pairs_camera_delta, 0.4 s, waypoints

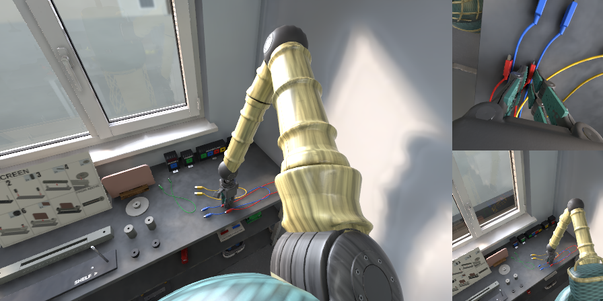R 7 258 954, -1 76 65, -48 -58 66, 14. Camera 844, 0 -75 -66

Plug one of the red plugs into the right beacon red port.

position x=+1 y=-1 z=-1 rotation rx=+0.3 ry=+0.1 rz=-0.3
